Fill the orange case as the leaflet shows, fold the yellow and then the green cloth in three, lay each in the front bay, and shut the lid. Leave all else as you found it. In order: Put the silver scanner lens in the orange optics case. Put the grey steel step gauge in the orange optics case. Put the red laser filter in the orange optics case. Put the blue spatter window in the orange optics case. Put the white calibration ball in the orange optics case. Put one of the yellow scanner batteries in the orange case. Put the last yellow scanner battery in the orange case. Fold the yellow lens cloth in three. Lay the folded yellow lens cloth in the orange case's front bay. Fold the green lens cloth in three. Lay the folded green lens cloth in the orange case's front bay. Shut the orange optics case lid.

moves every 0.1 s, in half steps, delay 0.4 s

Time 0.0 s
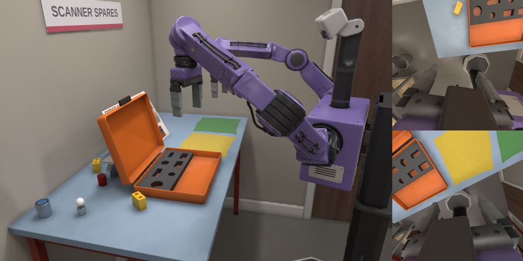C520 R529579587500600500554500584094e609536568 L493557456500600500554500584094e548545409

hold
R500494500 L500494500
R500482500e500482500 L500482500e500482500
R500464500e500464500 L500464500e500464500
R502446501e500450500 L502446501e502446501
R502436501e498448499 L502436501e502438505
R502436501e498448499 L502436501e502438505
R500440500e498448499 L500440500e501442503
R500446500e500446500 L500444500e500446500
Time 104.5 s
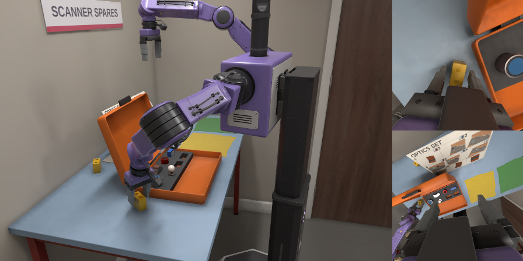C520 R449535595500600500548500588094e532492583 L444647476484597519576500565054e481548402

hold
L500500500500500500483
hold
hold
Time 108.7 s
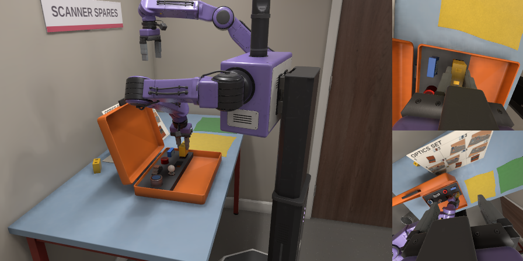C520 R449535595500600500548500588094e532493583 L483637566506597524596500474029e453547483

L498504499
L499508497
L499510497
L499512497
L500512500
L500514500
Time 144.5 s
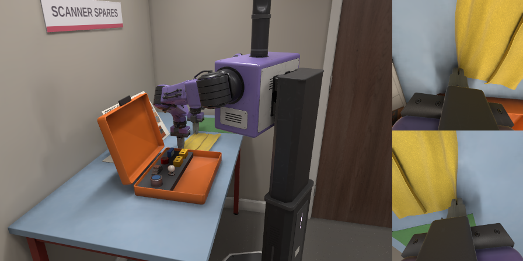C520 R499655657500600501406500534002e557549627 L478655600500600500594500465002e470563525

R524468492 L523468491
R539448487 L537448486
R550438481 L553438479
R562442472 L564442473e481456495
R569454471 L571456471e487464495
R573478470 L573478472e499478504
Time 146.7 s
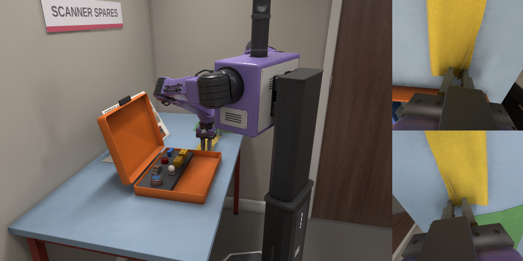C520 R532654645500600501406500534021e579530633 L512654588500600500594500465022e471557527

R500482500500526500500 L500482500500472500503
R492490503498538499500 L490490503500462500500e496490499
R487494506498544499503 L485494505500456500500e496492499
R487494506498546499500 L483494506500454500500e496492499
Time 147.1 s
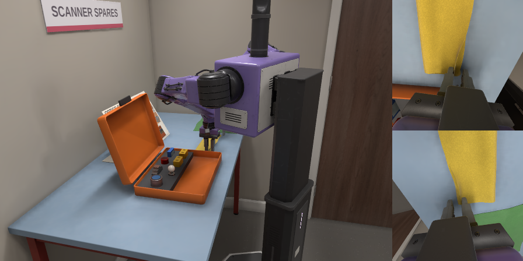C520 R536652643500600501406500535024e582527633 L516652586500600500594500465022e472555528

R487494506500548500500 L485494507500452500504e496492499
R487492506500548500500 L485492505500452500500
R487492506500548500504 L488494504500452500500
R486492508500546500500 L485494505500454500500
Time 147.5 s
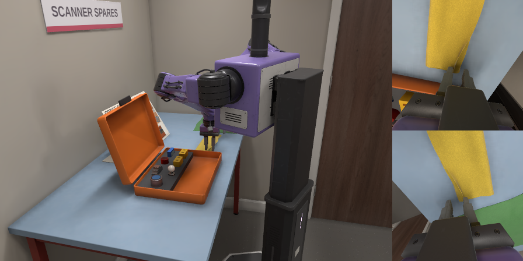C520 R536650644500600500414500551027e582525633 L516650586500600500598500483025e472553528

R486494508500546500500 L485494505500454500504
R486494508500546500500 L485492505500454500500
R487494506500548500504e482496495 L485492505500452500500e498490499
R487492506500548500500 L485494505500452500500e498492499
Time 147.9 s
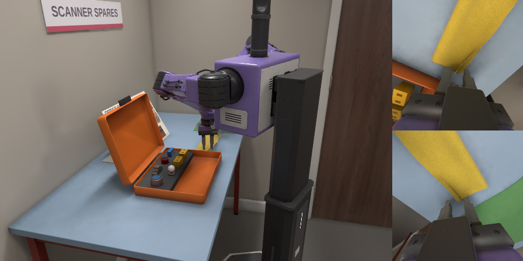C520 R534649644500600500431500572031e579524632 L513648587500600500600500510029e471551528

R487494506500548500500 L485494505500452500504e498492499
R487494506500546500500 L485494505500454500500e498492499
R487494506500546500503 L485494505500454500500
R487494506500546500500 L485494505500452500500
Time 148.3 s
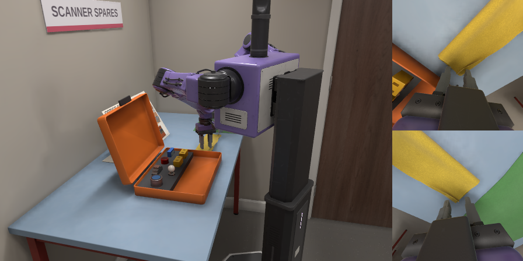C520 R532648646500600500449500586035e575522630 L511648588500600500595500532033e471548529

R487492506500546500500 L485494505500452500503
R487492506500548500500 L487492506500452500500
R487492506500548500504 L487494506500454500500e500490500
R487494506500548500500 L485492505500454500500e497492497
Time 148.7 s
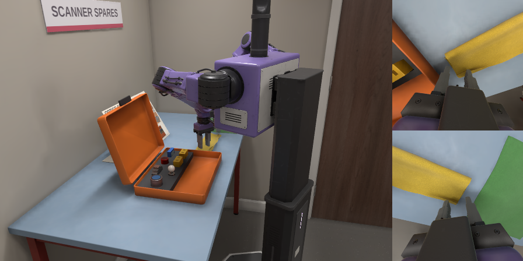C520 R530647647500600500478500597038e572522629 L508647589500600500580500559037e471547528

R487494506500546500500 L485494505500454500504
R487494506500542500500 L485494505500456500500
R489494507500538500500 L488496504500462500500
R492496503500526500500 L492496503500474500500
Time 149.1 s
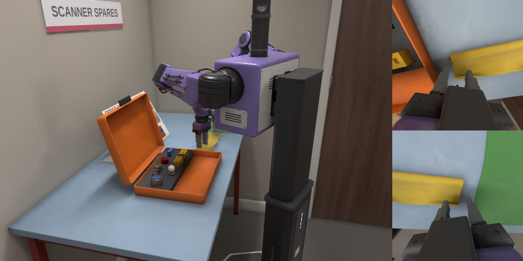C520 R527646648500600500505500600042e569520628 L506645590500600499561500579040e471545529

hold
hold
hold
hold
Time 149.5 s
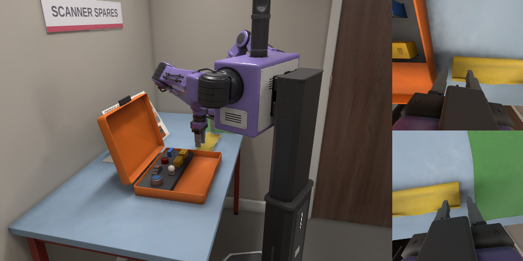C520 R525645649500600500529500596042e566520626 L504645590500600499540500592044e471543529

R496520494495494502500 L508520495505494498500
R493540491490488503500 L514538492510490497500
R491552490e508538514 L514552490e502526501
R493552495e497548514 L511552493e501530503
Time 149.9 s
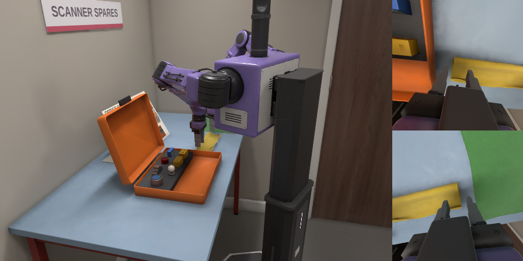C520 R525644649500600500535500594042e565519626 L503644591500600499534500594044e471543529

R496536499e495532507 L506538496503498499500
R498520499
hold
hold
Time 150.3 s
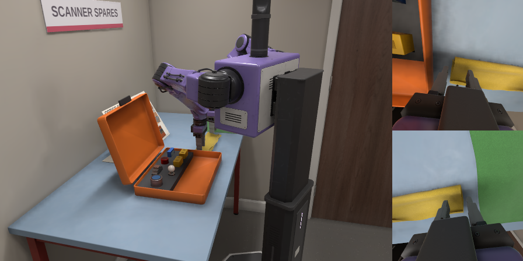C520 R524650648499600496530504595042e566524628 L505650590501600503530497595044e472544529

hold
hold
R501502498 L499502502
R499504497 L501504503
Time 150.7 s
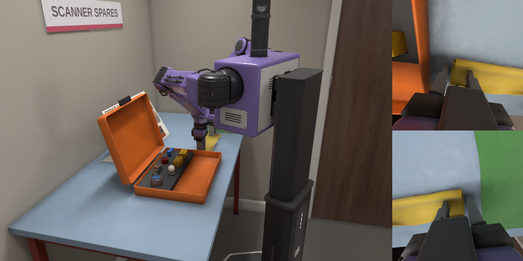C520 R523654648499600496530505595042e565529629 L505654590501600504530496595044e472548529

R500506496 L502506505
R498506493 L502508505
R497506490500500500495 L503506508500500500493
R497508490 L503504508
R497506490500500500494 L503502510500500500494
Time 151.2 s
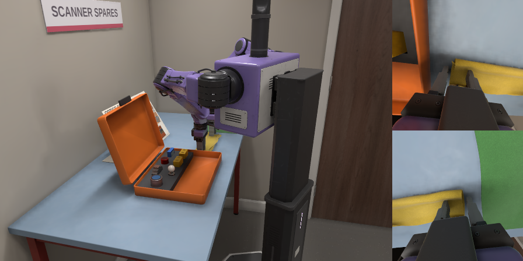C520 R523654647499600496530505595042e565529629 L505654590501600504530496595044e472548529

R497506490 L503502508
R497506490500500500490 L503504510500500500490
R497506490500500500490 L503506510500500500490
R497506490500500500496 L503506510500500500496
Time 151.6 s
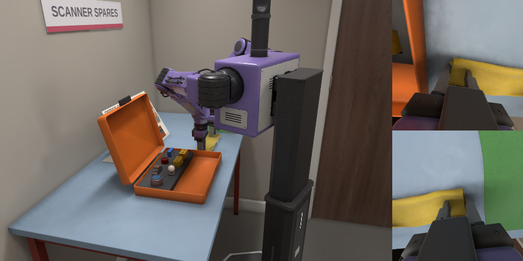C520 R523655646499600496530504595032e564529628 L506655591501600504530496595032e473549530

R497506490 L503506510
R497506490498500499492 L503506510500500500492
R497506490 L502506511
R497506490498500499496 L501506509500500500496
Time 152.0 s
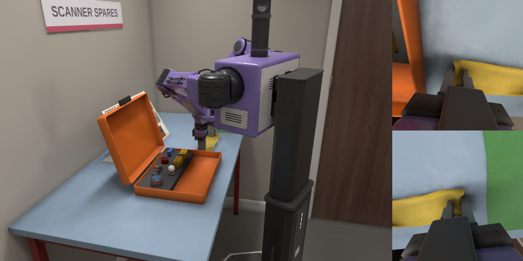C520 R523655645499600496530504595022e563529628 L506655592501600504530496595022e474550531

L502506507
R498506495 L500506504
hold
hold
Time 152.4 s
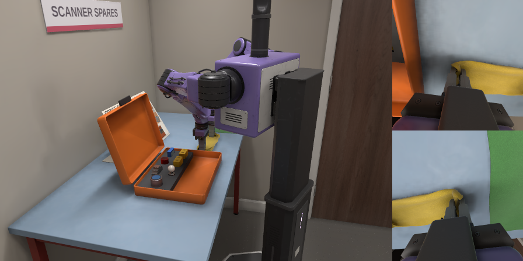C520 R522655643499600496530504595008e562529627 L507655594501600505530495595009e475550531

L499508502
hold
R501508498
L500506500
hold
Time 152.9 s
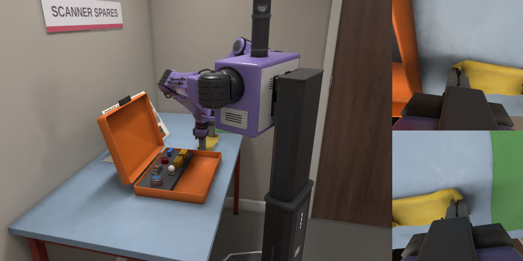C520 R522655642499600496530505595007e562528627 L507655595501600505530495595008e476551531

R500506500
hold
L499508502
hold
R500508500
L500506500
hold
hold
R500506500
L499508502
hold
hold
R500508500 L500506500
hold
hold
L500508500
R500506500
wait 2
R500508500
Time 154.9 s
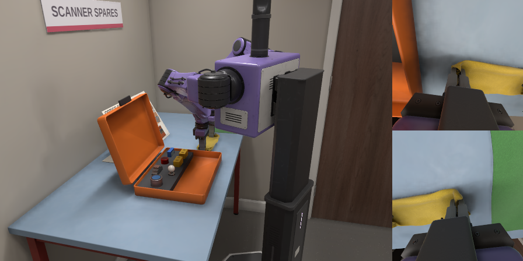C520 R522655642499600496530505595007e562528627 L507655595501600505530495595008e476551532

L500506500
hold
R500506500
L500508500
hold
R500508500
hold
hold
R500506500
hold
hold
R500508500 L500506500
hold
hold
R500506500 L500508500
hold
hold
R500508500
hold
hold
R500506500
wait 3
R500480500 L498480499
R501452503 L498452499
R503418503e513464499 L496418499e478440490
R503396503e537422486 L496396494500502500500e474428484
R500386496500502500500e539416481 L492386486e471424476
R492386488e533418476 L484388479e467422468
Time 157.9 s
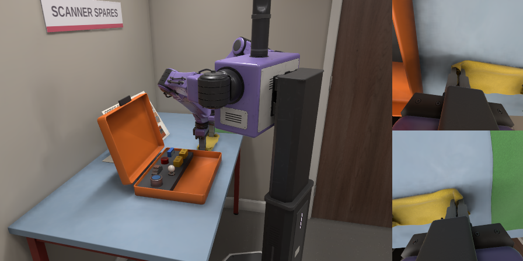C520 R522654642499600495530505595007e562528627 L507654595501600505530495595008e476550532

R476406467500504500500e512432468 L466406461498504499500e455428455
R457430445500504500500e486444463 L447430441e444438440
R442458422501506498500e461462457 L431458422498506499500e435452428
R432478410501506498500e444476457 L423480411498506499500e433464423
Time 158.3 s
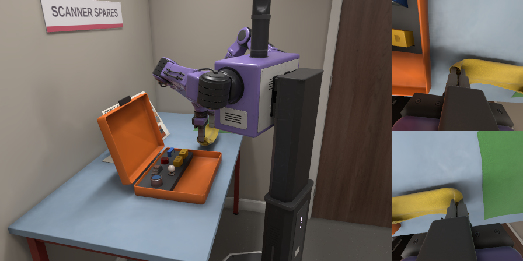C520 R522637642498600496531505595006e567516625 L506637594501600505530495595008e472539529

R429494405501506498500e434486454 L418494407497506501500e437474418
R430498407500504500500e432492453 L421498408497506501500e441480418
R439502417500504500500 L432500421
R453502433500504500500 L446500434497504501500
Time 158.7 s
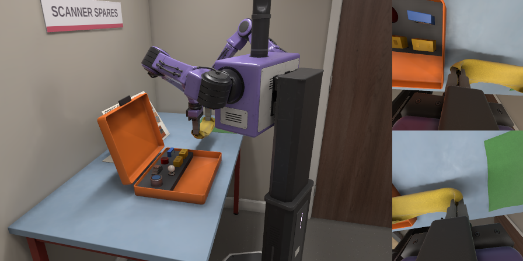C520 R515626633498600496533505594006e567506620 L498626584501600505533495594008e464528520

R470502456 L465502457
hold
hold
hold
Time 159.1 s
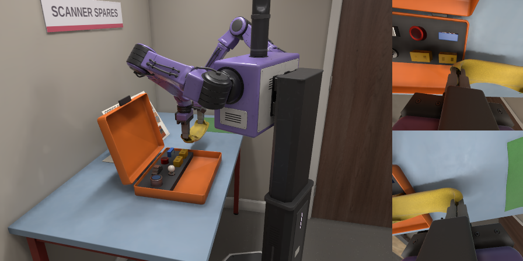C520 R505626619499600496536504593006e556504612 L486626570501600505536495593008e454524507

hold
B498500504
R500500500500500500500 B492500514
B483500529
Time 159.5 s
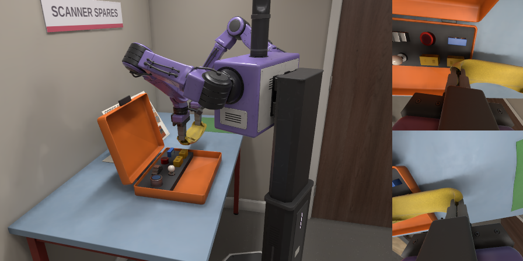C520 R502626615499600496537504593006e553504609 L483626566501600504536495593008e451523502

R501498496 B474499544
R502496494 L503496493500500500500 B467498556
R500496494 B461498565
B458497569
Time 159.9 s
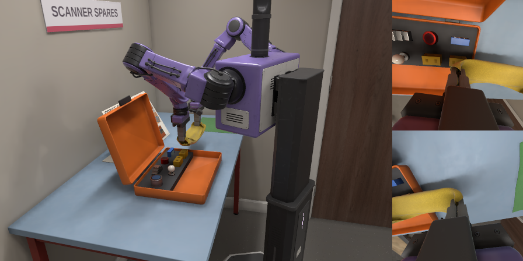C520 R500626612499600495534505594006e552504608 L482626563501600504534496594008e453523499

B457497572
B458497570
B460498565
L500500500 B465498558
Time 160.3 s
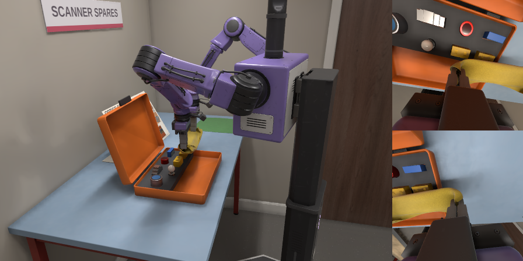C520 R496626593499600495520505598006e547504596 L485626542501600504520496598008e466523473

B471498548
B479499534
R498504506 L497502503 B489499517
L498502506 B497500501
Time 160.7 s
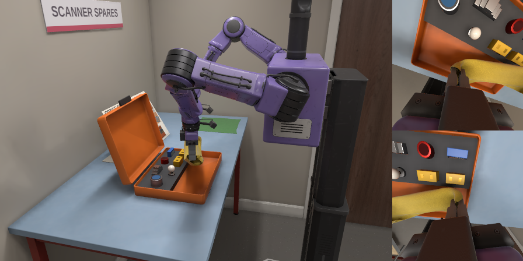C520 R494626563500600495497505600006e543504580 L496626511500600505497495600008e490523442

R496506509 B500500485
B500500467
R502500505 L501498503 B500500451
B500500440
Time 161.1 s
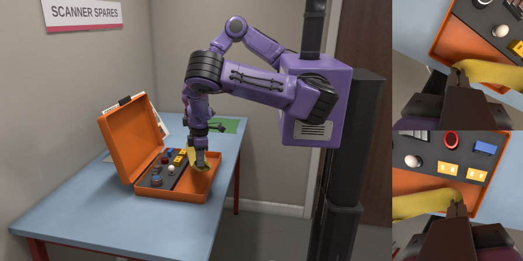C520 R496625551500600496488504599006e543504571 L502625500499600505488495599008e505523429

L503498503 B500500436
R500502504 B500500437
R499502502 L500502500 B500500445
B500500458
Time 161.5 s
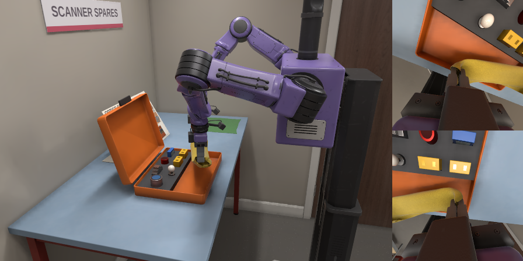C520 R503626564500600495499505600006e550504576 L503626512500600505499495600008e500523438

B500500475
R499498497 L500500494
R497500497 L498500493
hold
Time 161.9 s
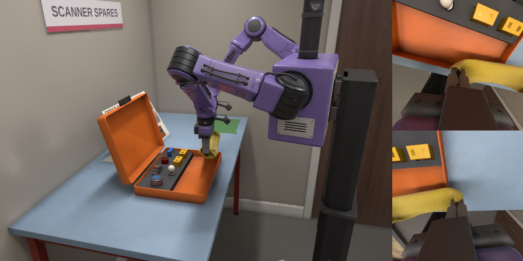C520 R517626580499600495515505599006e568504585 L509626528501600504515496599008e493523458

R498500499
hold
hold
R491500479500502500500 L487498478
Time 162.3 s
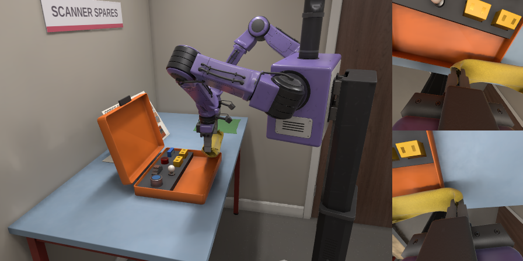C520 R521626583499600495520505598006e573504586 L511626532501600504519496598008e492523463

R477498455 L472498455500502500500
R463498428500504500500 L454498429500504500500e482496425
R454496412500506500500 L444498410498506499500e480498405
R450496402500506500500 L438498399498506499500e484502391
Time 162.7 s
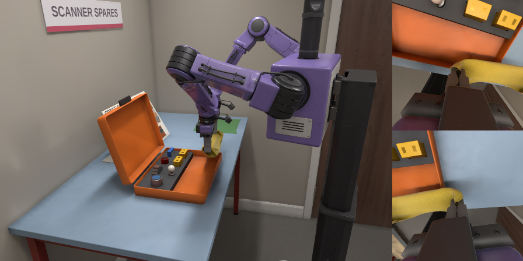C520 R521626583499600495519505598006e572504586 L511626532501600504519496598008e492523463

R448498399500506500500 L436500399498506499500
R450506400502506501500 L438508399497508501500
R455520406500506500500 L444522406497508501500
R465546429500506500500 L457548428e496530438
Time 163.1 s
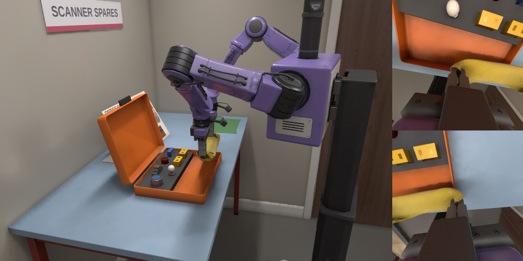C520 R516626573499600495521505598006e568504580 L505625523501600504521495598008e490522453

R477572455 L473572453
R488588481 L485588477
R495592496 L495592492
R501584503 L499584497e488548525
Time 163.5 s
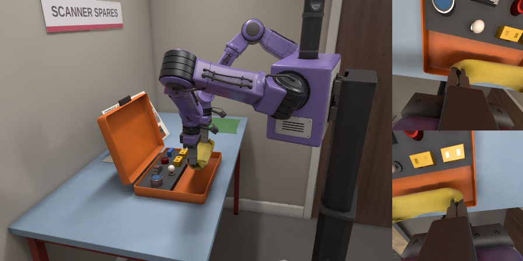C520 R508627555499600495525505597006e561507569 L494627505501600504525495597008e489523436

R502574505 L501574498
R503562503 L500562496
R503552503 L500552496
R502534505 L499536497
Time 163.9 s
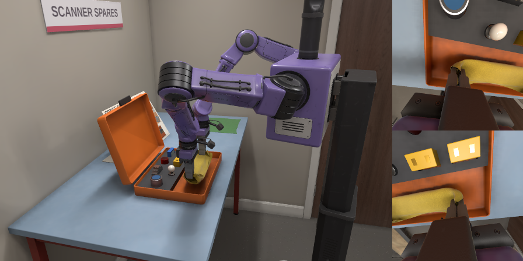C520 R505639551499600494527505596006e555516565 L491639500501600504526496596008e487530434

R502520507
hold
R500504504
hold
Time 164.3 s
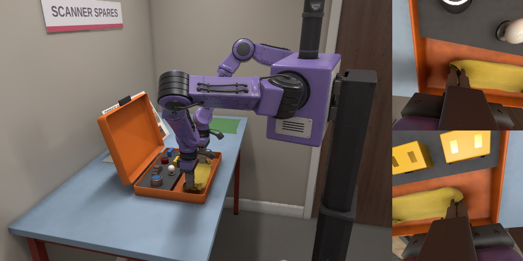C520 R506650551499600494527506596006e551525564 L492650500501600504526496596008e486537438

hold
R502502511503500499506 L497506492500500500503
R504502519503500499517 L495506485500500500515
R506502524 L493506480
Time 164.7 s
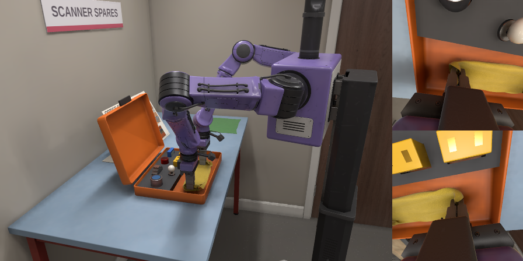C520 R506652551499600494527506596006e551527564 L492651500501600504526496596009e486538438

R507500522 L493500480
R510498525 L493496478
R509492527 L494492476
R508476524 L493476478
